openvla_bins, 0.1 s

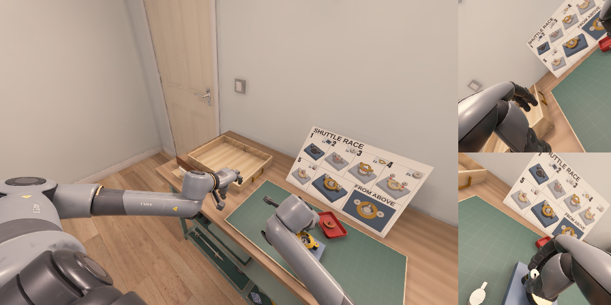R 238 264 606, 0 82 58, 80 -34 49, 14, tips 16 30 123, 25 60 125, 6 62 125, -13 42 60. L 8 144 692, 13 59 80, -64 67 -38, 69, tips 16 -4 124, 27 -89 125, 6 -89 125, -13 -40 67. Camera 1440, 0 -82 -57

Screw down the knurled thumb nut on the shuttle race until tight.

128 128 128 127 122 124 45 128 127 128 128 129 128 128 128 128 128 128 128 128 128 128 128 128 128 184 128 128 128 128 128 128 128 128 128 128 128 128
